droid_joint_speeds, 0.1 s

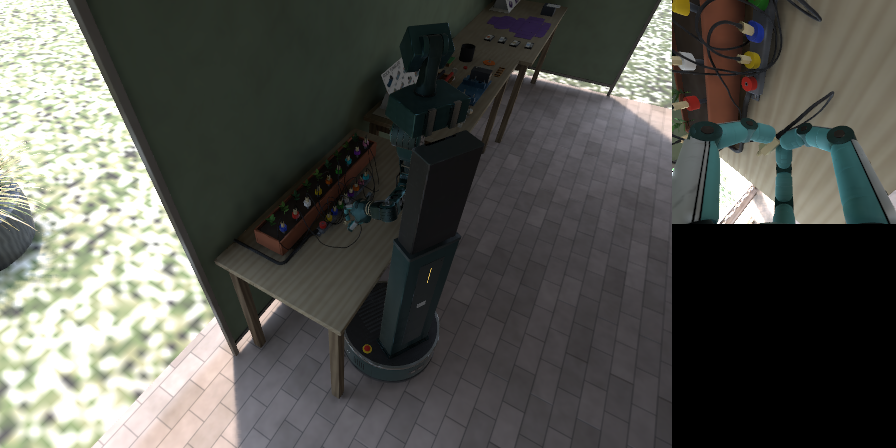R joints -125 -32 136 -70 -108 -87, 167 170 946, 39 28 -88, -88 -18 -44, 6, tips 0 -20 136, 4 2 135, -8 5 135. Torso joints 762. Base. Camera -812 732 2154, 61 -31 -73, -46 -89 -1

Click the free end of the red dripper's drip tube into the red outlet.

[-0.15, 0.06, -0.25, -0.33, 0.21, -0.84, 0.94, 0.000, 0.000, 0.000, 0.000, 0.000, 0.000, 0.000, 0.000, 0.000, 0.000, 0.000, 0.000, 0.00]
